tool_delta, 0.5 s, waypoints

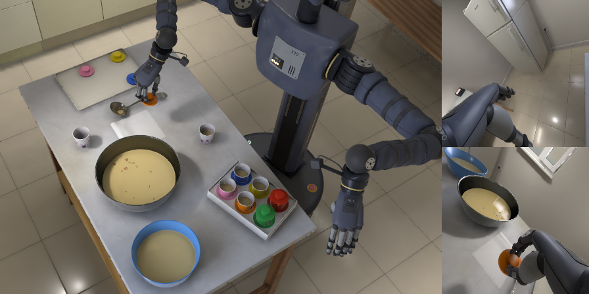R -153 1366 1221, 0 100 0, -64 0 -76, 22, tips 15 29 124, 23 65 126, 7 66 125, -10 42 58, -22 41 53. L 387 1186 612, 0 100 0, 17 0 99, 96, tips 15 12 123, 21 -106 124, 4 -106 125, -13 -107 122, -28 -104 102. Base. Camera 1522, 6 80 59, 100 -8 0

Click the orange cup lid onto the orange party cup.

R683536488500501475485t500507498i499496499m500497499r500500501l500500500 L500500500 B500500500
